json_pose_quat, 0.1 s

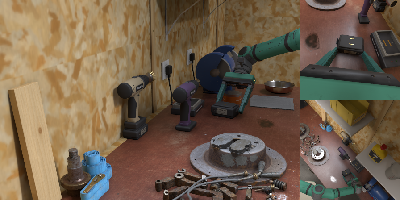R 145 -683 923, 60 36 -72, 51 -86 0, 100. Camera 960 485 1375, -35 -89 -28, -93 37 -3
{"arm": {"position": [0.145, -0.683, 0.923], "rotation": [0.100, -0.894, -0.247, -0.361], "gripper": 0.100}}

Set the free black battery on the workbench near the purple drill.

{"arm": {"position": [0.147, -0.683, 0.921], "rotation": [0.100, -0.892, -0.246, -0.367], "gripper": 0.089}}
